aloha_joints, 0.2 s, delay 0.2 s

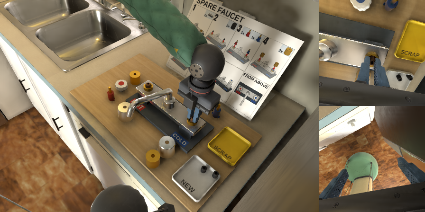R joints -7 27 -11 132 28 -115 29, 467 -276 981, 0 0 -100, 0 -100 0, 110. L joints 84 14 -111 83 -94 67 -96, 792 -80 1012, 0 0 -100, 22 -97 0, 11. Torso joints 943. Base. Camera 451 -398 1575, 37 54 -75, 85 -53 3
[1.468, 0.250, -1.941, 1.457, -1.637, 1.166, -1.676, 0.10, -0.130, 0.477, -0.197, 2.305, 0.481, -2.011, 0.504, 1.00, 0.943, 0.000, 0.000, 0.000]

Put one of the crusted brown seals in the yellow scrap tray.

[1.491, 0.256, -1.926, 1.474, -1.621, 1.189, -1.673, 0.07, -0.130, 0.477, -0.197, 2.306, 0.481, -2.011, 0.504, 1.00, 0.943, 0.000, 0.000, 0.000]
